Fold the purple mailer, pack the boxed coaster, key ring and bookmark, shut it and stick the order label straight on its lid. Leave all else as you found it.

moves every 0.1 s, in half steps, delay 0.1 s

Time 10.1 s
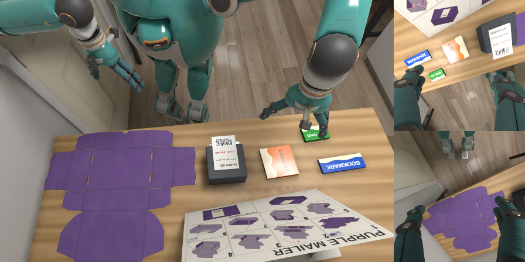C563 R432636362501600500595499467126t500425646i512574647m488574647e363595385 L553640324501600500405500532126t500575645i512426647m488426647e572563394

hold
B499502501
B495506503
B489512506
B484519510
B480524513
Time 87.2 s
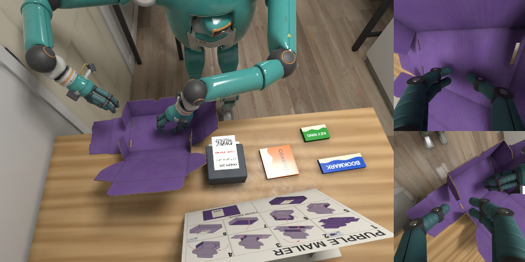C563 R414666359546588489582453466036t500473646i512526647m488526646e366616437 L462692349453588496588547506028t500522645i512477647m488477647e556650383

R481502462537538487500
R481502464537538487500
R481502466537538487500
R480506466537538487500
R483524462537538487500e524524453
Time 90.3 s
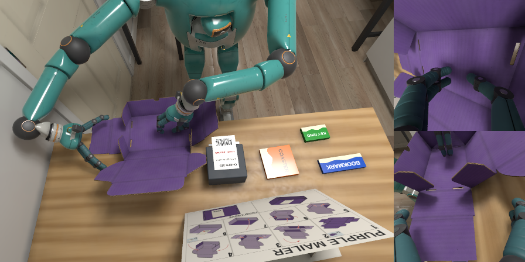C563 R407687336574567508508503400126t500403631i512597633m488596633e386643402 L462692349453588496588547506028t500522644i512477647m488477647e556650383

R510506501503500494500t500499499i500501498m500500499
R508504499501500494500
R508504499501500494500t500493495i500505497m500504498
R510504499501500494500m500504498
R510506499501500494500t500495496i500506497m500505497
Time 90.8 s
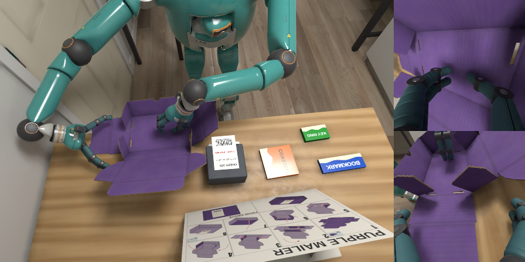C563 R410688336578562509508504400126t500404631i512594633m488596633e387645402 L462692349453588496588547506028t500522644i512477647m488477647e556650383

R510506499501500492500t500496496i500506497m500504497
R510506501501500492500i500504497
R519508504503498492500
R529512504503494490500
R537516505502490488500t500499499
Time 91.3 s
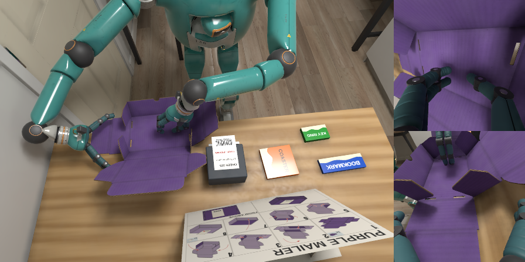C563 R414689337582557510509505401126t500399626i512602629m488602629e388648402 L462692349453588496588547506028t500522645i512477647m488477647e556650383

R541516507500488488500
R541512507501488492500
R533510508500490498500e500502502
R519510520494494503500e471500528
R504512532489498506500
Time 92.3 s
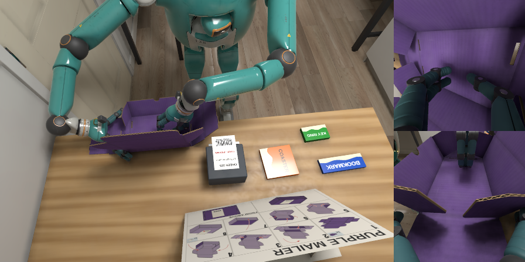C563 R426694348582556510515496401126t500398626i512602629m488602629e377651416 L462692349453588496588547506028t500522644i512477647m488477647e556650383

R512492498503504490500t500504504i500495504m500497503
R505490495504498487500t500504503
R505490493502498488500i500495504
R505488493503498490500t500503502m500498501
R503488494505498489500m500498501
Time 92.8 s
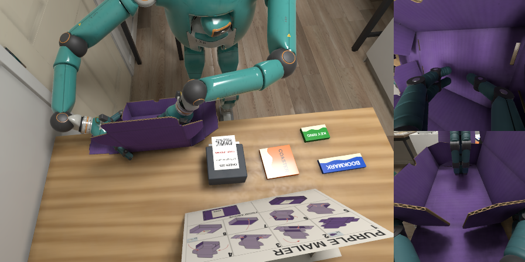C563 R429692347587549505507498400126t500401628i512601630m488599632e376653418 L462692349453588496588547506028t500522644i512477647m488477647e556650383

R503488492505498489500
R501490492503498490500t500502502m500499501
R501494494t500502502
Rt500502502i500498501
Rm500499500
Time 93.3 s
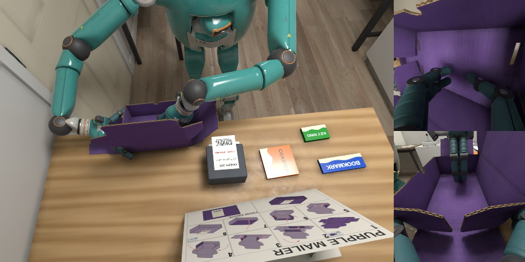C563 R429690347591541507508500400126t500402629i512600630m488597633e378655416 L462692349453588496588547506028t500522644i512477647m488477647e556650383

hold
Rt500503502m500499500
Ri500498501m500499500
Rt500504503
R504500498m500499501
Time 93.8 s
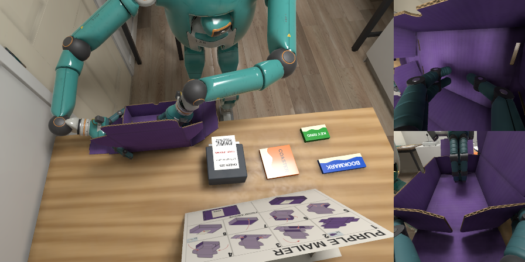C563 R429690347591541508509500400126t500403630i512598631m488595633e378655416 L462692349453588496588547506028t500522644i512477647m488477647e556650383

Rm500499501
R504502498t500504503
R506502497
Rm500499500
hold
R508502499
hold
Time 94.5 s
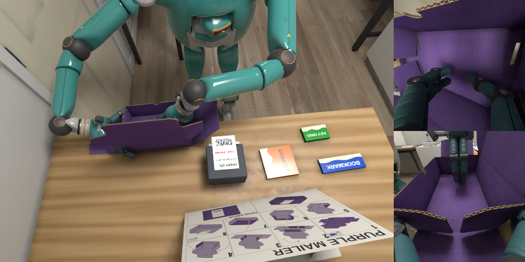C563 R429690347591541508509500400126t500404630i512597632m488593635e378655416 L462692349453588496588547506028t500522645i512477647m488477647e556650383

R506502497 L502516500
L502494500
R506502497500502500500 L502468502
Rt500504503i500499500m500499501 L502448504t500512502
Ri500499501 L502432514t500496499
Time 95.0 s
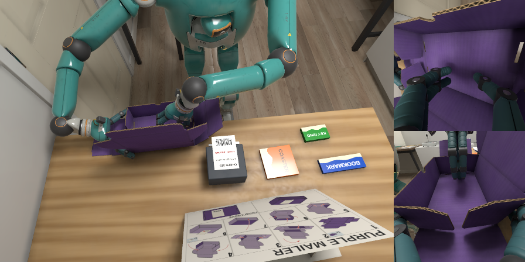C563 R430690346591541507508500400126t500406632i512596632m488593634e378655416 L462688349453588497588547506043t500538648i512477647m488477647e556648382

Ri500498501m500498501 L508418533t500488498
Rt500503502m500498501 L519418554500494500500t500487497
Ri500497502m500497501 L535438570498476498500t500491498e546468494
Rt500505504i500496503m500496502 L550464578497462494500t500492499i500503500m500503500
Rt500506504i500495503m500496502 L561478583497452494500t500495499i500504499m500504499
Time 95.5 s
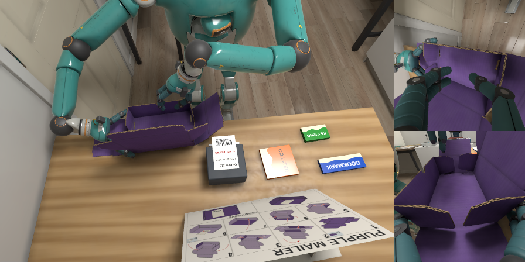C563 R430690346591541507508500400126t500408634i512595633m488590636e378655416 L468669362455589489587546516031t500526646i512477647m488477647e563640380

Ri500494503m500496502 L567488580495448495500t500499500i500501500m500501500
Rt500506504i500493504m500496503 L575506569495452495500t500497499i500502499m500502499
Rt500506504i500493504m500495503 L584520554497460494500t500491497i500506498m500506498
Rt500507504m500494503 L592532541499464496500t500495500i500504500m500504500
Rt500505503m500494503 L597540532498468496500t500497501i500503501m500503501
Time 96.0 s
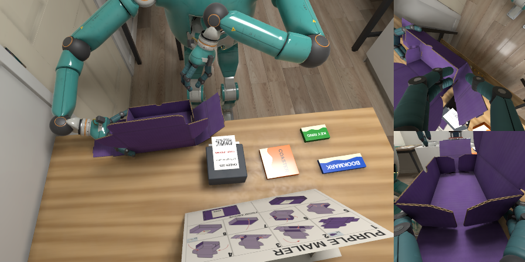C563 R430689346591541507508500400126t500413637i512590636m488585639e378655416 L488669380468589468575545549018t500518644i512482645m488482645e575637381

Rt500501501i500498502 L599544530498470496500t500499501i500502501m500502501
Rt500498499i500500501m500498501 L586538525499472496500i500501500m500501500
Rt500497499m500501500 L548522514499484496500t500492497i500506498m500506498
Rt500498499m500502499 Lt500499500i500501500m500501500
Ri500498501 L500502500t500496499i500504499m500504499
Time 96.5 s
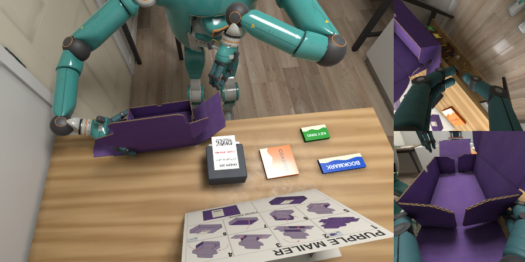C563 R430690346591541507508500400126t500411637i512590637m488585639e378655416 L508677386478589460564544563010t500513644i512486646m488486646e590642386

Rt500502501i500496502m500501499 Lt500503502i500498501m500498501
L500500500t500499500i500501500m500501500
Rt500501501i500497502m500501500 Lt500502501i500499501m500499501
R500498502
Rm500501500 L500498500t500502501
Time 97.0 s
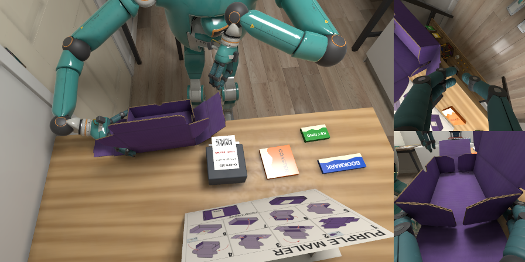C563 R430690346591541507508500400126t500410636i512589637m488586638e378655416 L508677386478589461564544563010t500514645i512487646m488486646e590642386

R500498502
hold
hold
R502500498i500498501 L531532502514496496500t500498500i500502500m500502500
R504500498t500501500i500499500 L556560499521492491500t500497499i500502499m500502499
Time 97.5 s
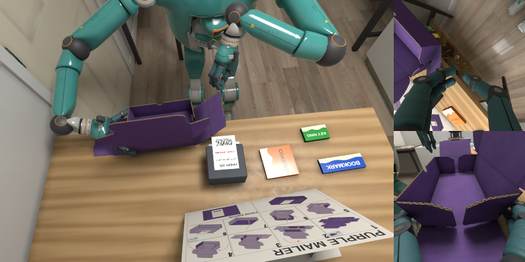C563 R430689347591541507508500400126t500410636i512589637m488587639e377655417 L509677386478590461564543564012t500515646i512486647m488486647e590642386

Rt500499500i500501500 L548550484505492495500t500493497i500505498m500505498
Rt500498499i500502499m500502499 L524524467484492502500t500498499i500501499m500501499
Rt500497497i500503497m500504497 L511510458471492506500t500501501i500500501m500500501
Rt500498498i500502498 L506506453467494508500
Rt500498498i500502498 L507504445471494508500i500499501e520508516
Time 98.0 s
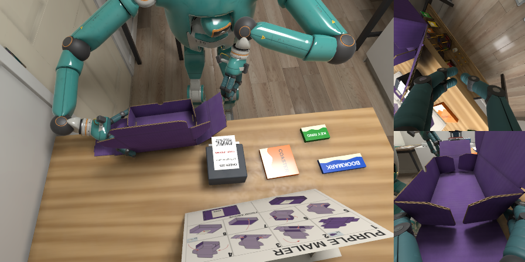C563 R431689346591541507508500400126t500408634i512592635m488589637e378655417 L518687379482587453559548565006t500512645i512489646m488488646e601647393

L504502441478496505500e515500510
L485498460488502504500e496500499
L463492483497506504500e476502487
L455488492499506504500
L455490494499506504500
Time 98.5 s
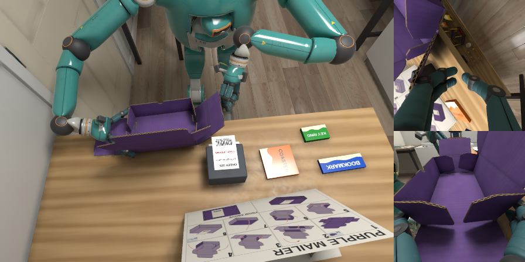C563 R431689346591541507508500400126t500406633i512594634m488591636e378655417 L514686368477579443556559558008t500513646i512488647m488488647e602649394

L455490494500508502500
L457488494501510504500
L463484495499516508500
L471482496500524512500t500503500i500496500m500497500
Ri500499500 L477482495502528512500
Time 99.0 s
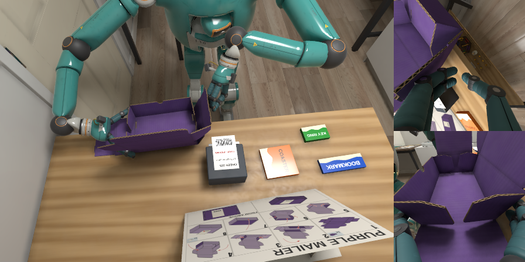C563 R431689346591541507508500400126t500405633i512594634m488591636e378655416 L502682366467577445560562551008t500513646i512488647m488488647e594649390

Rt500502501 L479482495500530514500i500495500
Rt500508505i500496503m500496503 L479484495500530514500
Rt500513508i500493505m500491505 L479488495500530514500
Rt500517509i500489506m500488506 L479490493500532514500e524492513
Rt500513507i500488507 L481492492500530514500e522492511
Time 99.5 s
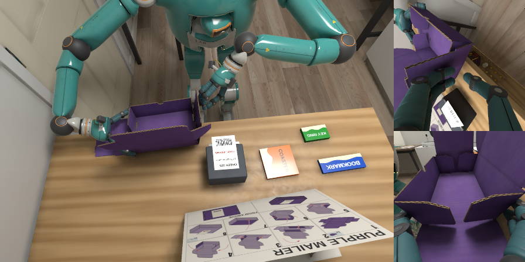C563 R431689346591541507508500400126t500412637i512592635m488586639e378655416 L496678365444572458563569534014t500516646i512484646m488485647e602648393

Rt500511505i500487506m500490505 L487496496
Rm500490505 L496500499501506504500
Ri500493503 Li500499501
Rt500507504m500491504
R500502502m500490504 L500500500
